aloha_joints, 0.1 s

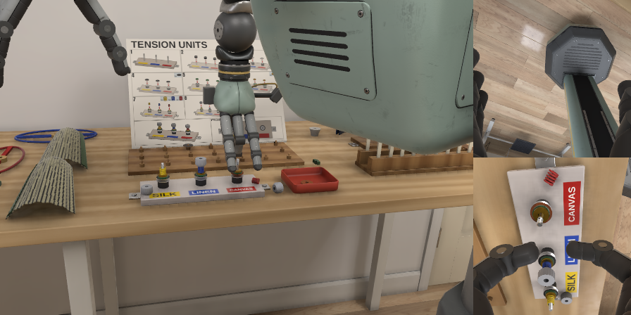R joints 102 22 -115 110 -67 4 19, 462 -85 82, 0 0 -100, -92 39 0, 23, tips 0 -21 130, 23 102 129, 0 20 131, -23 102 130. L joints 147 53 -123 140 -75 32 -99, 360 246 282, 0 0 -100, 0 -100 0, 126, tips 0 76 145, 23 -74 147, 0 -74 147, -23 -74 147. Torso joints 708. Base. Camera -178 380 356, 76 -56 -34, -59 -81 2
[2.563, 0.921, -2.147, 2.436, -1.312, 0.554, -1.722, 1.00, 0.000, 0.076, 0.145, 0.023, -0.074, 0.147, 0.000, -0.074, 0.147, -0.023, -0.074, 0.147, 1.787, 0.392, -2.011, 1.923, -1.163, 0.066, 0.328, 0.19, 0.000, -0.021, 0.130, 0.023, 0.102, 0.129, 0.000, 0.020, 0.131, -0.023, 0.102, 0.130, 0.708, 0.000, 0.000, 0.000]

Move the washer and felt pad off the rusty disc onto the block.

[2.563, 0.922, -2.148, 2.435, -1.313, 0.554, -1.725, 1.00, 0.000, 0.076, 0.145, 0.023, -0.074, 0.147, 0.000, -0.074, 0.147, -0.023, -0.074, 0.147, 1.780, 0.425, -2.028, 1.918, -1.155, 0.056, 0.288, 0.23, 0.000, -0.024, 0.130, 0.023, 0.102, 0.129, 0.000, 0.023, 0.131, -0.023, 0.102, 0.130, 0.708, 0.000, 0.000, 0.000]
